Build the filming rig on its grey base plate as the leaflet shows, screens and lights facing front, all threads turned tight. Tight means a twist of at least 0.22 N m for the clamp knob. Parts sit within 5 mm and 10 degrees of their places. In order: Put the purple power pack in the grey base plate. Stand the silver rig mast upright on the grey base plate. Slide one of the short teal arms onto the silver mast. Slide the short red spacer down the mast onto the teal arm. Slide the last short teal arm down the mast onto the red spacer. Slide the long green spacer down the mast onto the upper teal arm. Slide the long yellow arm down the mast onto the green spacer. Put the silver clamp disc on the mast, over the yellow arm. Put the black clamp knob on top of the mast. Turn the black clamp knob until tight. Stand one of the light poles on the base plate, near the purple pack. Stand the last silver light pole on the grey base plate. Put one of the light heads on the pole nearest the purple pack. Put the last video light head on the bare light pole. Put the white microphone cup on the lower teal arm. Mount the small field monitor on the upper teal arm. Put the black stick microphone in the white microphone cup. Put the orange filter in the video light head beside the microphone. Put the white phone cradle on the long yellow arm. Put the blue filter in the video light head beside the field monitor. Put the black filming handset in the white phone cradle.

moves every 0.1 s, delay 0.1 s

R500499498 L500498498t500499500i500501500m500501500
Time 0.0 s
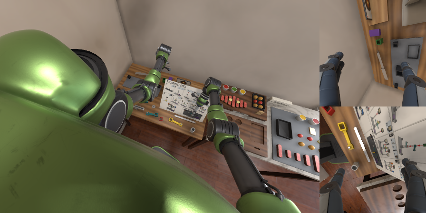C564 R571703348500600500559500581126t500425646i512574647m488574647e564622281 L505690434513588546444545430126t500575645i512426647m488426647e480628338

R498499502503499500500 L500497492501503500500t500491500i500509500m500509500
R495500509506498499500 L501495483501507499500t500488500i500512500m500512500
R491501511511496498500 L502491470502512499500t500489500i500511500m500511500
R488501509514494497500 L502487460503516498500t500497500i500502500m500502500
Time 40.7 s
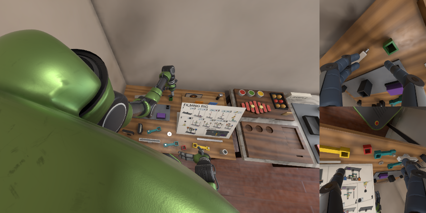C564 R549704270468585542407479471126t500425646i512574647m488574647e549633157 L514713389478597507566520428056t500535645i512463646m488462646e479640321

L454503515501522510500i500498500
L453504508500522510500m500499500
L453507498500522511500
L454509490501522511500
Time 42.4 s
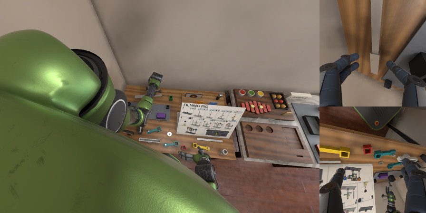C564 R549704270468585542407479471126t500425646i512574647m488574647e550633157 L472720390463588529498531405063t500540645i512461647m488461647e470647309

L488526504488498505500t500495500i500505500m500505500
L488525504490498504500t500495500i500505500m500505500
L490519502t500495500i500505500m500505500
L492514501t500495500i500505500m500505500
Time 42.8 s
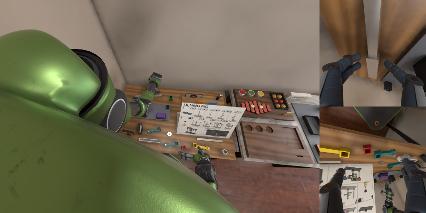C564 R549704270468585542407479471126t500425646i512574647m488574647e549633157 L468729391457589517499519402051t500534646i512467647m488467647e472641321

L495508500t500495500i500505500m500505500
L497505499t500495500i500505500m500505500
Lt500495500i500505500m500505500
Lt500495500i500505500m500505500
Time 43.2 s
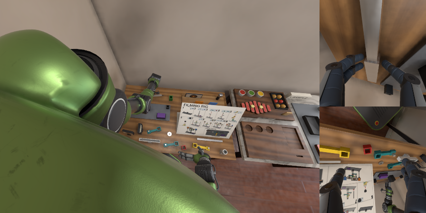C564 R549704270468585542407479471126t500425646i512574647m488574647e550633157 L467732391457589516499518402039t500528646i512472647m488472647e472639325

Lt500495500i500505500m500505500
L500499500t500495500i500505500m500505500
Lt500495500i500505500m500505500
Lt500499500i500505500m500505500
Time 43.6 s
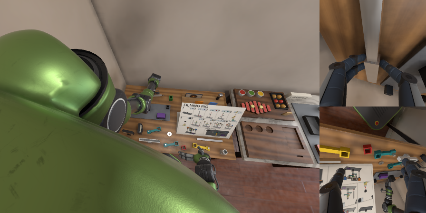C564 R549704270468585542407479471126t500425646i512574647m488574647e550633157 L467732391457589517499518402028t500523646i512478647m488478647e472639325

Lt500495498i500504499m500504499
Lt500484494i500511496m500511496
Lt500475489i500518493m500518493
Lt500474488i500520492m500520492
Lt500474488i500520492m500520492
Lt500475489
hold
L500497499
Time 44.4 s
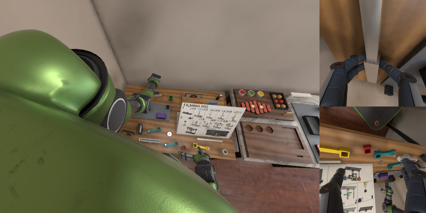C564 R549704270468585542407479471126t500425646i512574647m488574647e550633157 L467732391457589516499518402024t500521644i512479646m488479646e472639325

L500491499
L500484499
L504476500501500499500
L510471502502500497500
